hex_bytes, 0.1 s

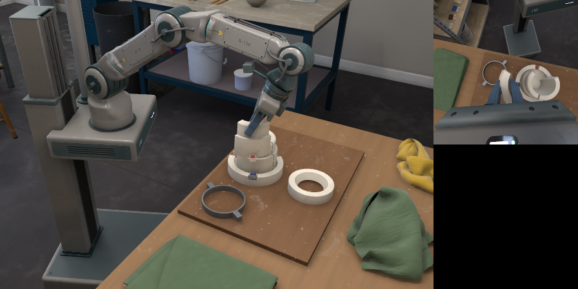R 93 577 973, -43 90 9, 21 0 98, 19. Base. Camera 1615, 0 54 84, 100 -1 0

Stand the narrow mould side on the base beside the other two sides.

854860810749803959FFA800800800
